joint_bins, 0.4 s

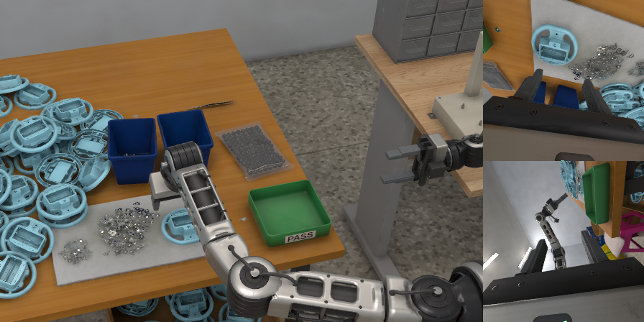R joints 74 31 -85 85 -7 36 -8, 490 73 134, 0 100 0, 0 0 -100, 60. L joints 96 71 -83 65 89 -77 -5, 532 545 114, 42 0 -91, -1 100 0, 70. Torso joints 218. Camera -650 806 1304, 71 -24 -66, -30 -95 3

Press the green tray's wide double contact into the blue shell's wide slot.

done
